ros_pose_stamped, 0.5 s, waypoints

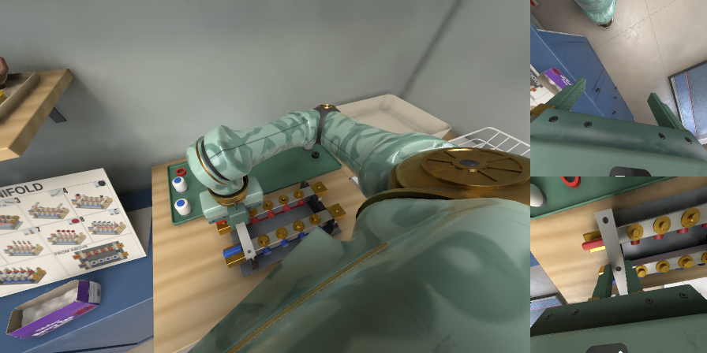R 293 -134 1019, 0 -2 -100, -34 -94 2, 22. L 204 463 1123, 1 1 -100, -50 87 0, 110. Base. Head -42 50. Camera 109 -51 1410, 48 -43 -77, -67 -74 0
right_pose: {position: {x: 0.2926, y: -0.1336, z: 1.0192}, orientation: {x: 0.985, y: -0.172, z: 0.001, w: 0.009}}
right_gripper: {position: 0.0218}
left_pose: {position: {x: 0.2039, y: 0.4632, z: 1.1227}, orientation: {x: -0.259, y: 0.966, z: 0.003, w: 0.003}}
left_gripper: {position: 0.1100}
base: {forward: 0.0000, left: 0.0000, turn_left: 0.000}
head: {pan: -0.732, tilt: 0.872}

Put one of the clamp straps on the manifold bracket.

right_pose: {position: {x: 0.2891, y: -0.1343, z: 1.0079}, orientation: {x: 0.986, y: -0.169, z: 0.000, w: 0.005}}
right_gripper: {position: 0.0187}
left_pose: {position: {x: 0.2043, y: 0.4630, z: 1.1227}, orientation: {x: -0.259, y: 0.966, z: 0.003, w: 0.003}}
base: {forward: 0.0001, left: 0.0001, turn_left: 0.001}
